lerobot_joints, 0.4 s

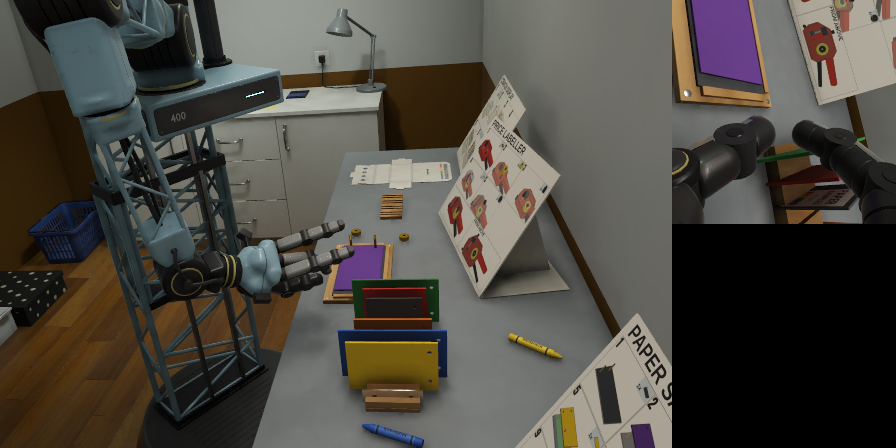R joints 40 70 7 119 -110 -59 26, 511 -8 113, 24 89 -38, 60 18 78, 11, tips 0 -19 176, 30 118 163, 0 16 178, -30 118 163. Torso joints 756. Camera 1268 -627 704, -67 60 -44, 70 71 -9
{"j1.pos": 40.3, "j2.pos": 69.7, "j3.pos": 6.7, "j4.pos": 118.7, "j5.pos": -109.6, "j6.pos": -58.6, "j7.pos": 25.8, "grip.pos": 8, "thumb_x.pos": 0.0, "thumb_y.pos": -18.6, "thumb_z.pos": 175.5, "index_x.pos": 30.3, "index_y.pos": 118.3, "index_z.pos": 162.7, "middle_x.pos": 0.0, "middle_y.pos": 16.2, "middle_z.pos": 177.8, "ring_x.pos": -30.3, "ring_y.pos": 118.1, "ring_z.pos": 162.8, "t1.pos": 756.4}

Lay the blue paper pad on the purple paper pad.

{"j1.pos": 42.8, "j2.pos": 68.4, "j3.pos": 6.5, "j4.pos": 119.1, "j5.pos": -99.9, "j6.pos": -59.9, "j7.pos": 43.1, "grip.pos": 8, "thumb_x.pos": 0.0, "thumb_y.pos": -18.5, "thumb_z.pos": 175.6, "index_x.pos": 30.3, "index_y.pos": 125.1, "index_z.pos": 157.2, "middle_x.pos": 0.0, "middle_y.pos": 16.3, "middle_z.pos": 177.8, "ring_x.pos": -30.3, "ring_y.pos": 124.2, "ring_z.pos": 157.8, "t1.pos": 755.3}
